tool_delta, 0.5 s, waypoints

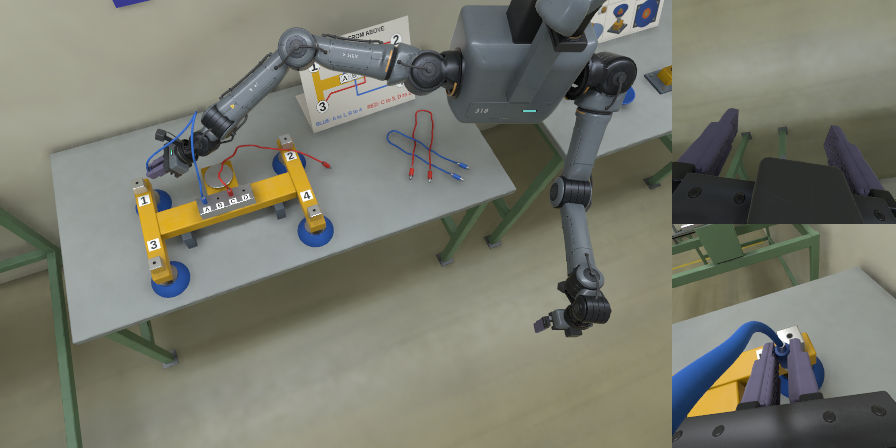R -533 1133 714, -85 50 -16, -18 0 98, 14. L 672 1330 297, 0 100 0, -100 0 -1, 94. Base. Camera 1335, 1 90 43, 100 -1 0

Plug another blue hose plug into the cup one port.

R512503526501500500486 L500500501500500500500 B500500500
